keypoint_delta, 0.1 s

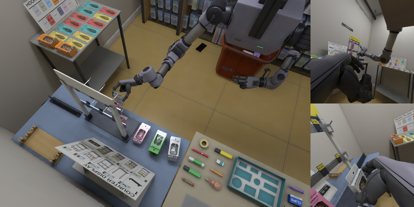R -217 944 561, -42 50 -76, -88 -2 47, 50, tips 14 14 124, 23 80 125, 5 80 125, -12 43 56, -28 40 51. L 540 1020 753, -70 47 54, 71 50 49, 63, tips 15 -8 124, 24 -86 126, 5 -86 125, -11 -40 66, -27 -38 59. Base. Camera 1072, -1 88 48, 100 1 0

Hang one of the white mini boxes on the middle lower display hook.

R494501490486496506513498494t502515498i499493499m500493498r500500500l500500500 L500500500497498498503502503t500500500i500500500m500499500r500500500l500500500
